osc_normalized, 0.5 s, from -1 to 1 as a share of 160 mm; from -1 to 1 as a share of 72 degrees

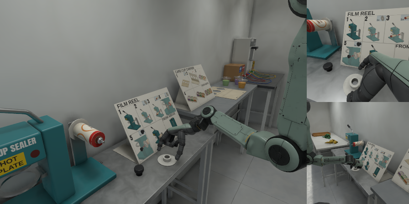R 507 18 801, -1 58 -81, 100 2 0, 59, tips 20 4 149, 20 111 150, 8 53 90, -14 48 80. Base. Camera 49 597 1297, 66 -69 -32, -73 -69 -1

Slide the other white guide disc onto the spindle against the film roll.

[-0.001, 0.047, -0.103, 0.000, 0.000, 0.000, 0.45, 0.000, 0.095, 0.001, 0.000, -0.105, 0.000, 0.000, 0.000, 0.000, 0.000, 0.000, 0.000, 0.000, 0.000, 0.000]
